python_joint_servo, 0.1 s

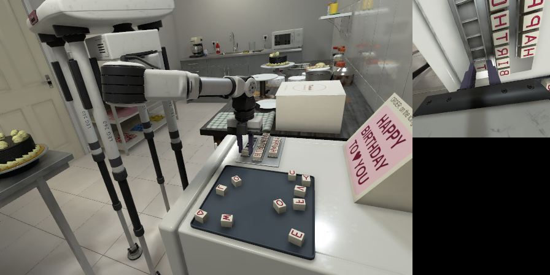R joints 41 100 -99 130 -88 77 -23, 576 142 29, 0 -1 -100, 93 36 -1, 25. Torso joints 648. Base. Camera 989 -406 409, -68 60 -42, 70 70 -12
arm.servo_j([0.710, 1.750, -1.735, 2.275, -1.536, 1.340, -0.396])
arm.gripper.move(0.025)
torso.move(0.648)
base.move(0.000, 0.000, 0.000)

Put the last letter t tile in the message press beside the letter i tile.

arm.gripper.move(0.040)
